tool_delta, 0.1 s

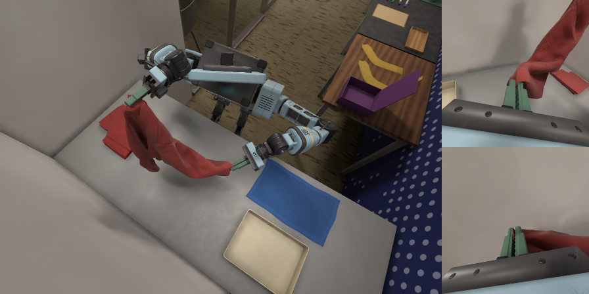R -253 493 375, -62 0 -79, -38 87 31, 3. L 84 807 285, -85 37 -37, -39 1 92, 3. Base. Camera 1907, 3 90 43, 100 -4 0

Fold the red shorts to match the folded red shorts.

R501500500500500500500 L484518528498494501497 B500500500
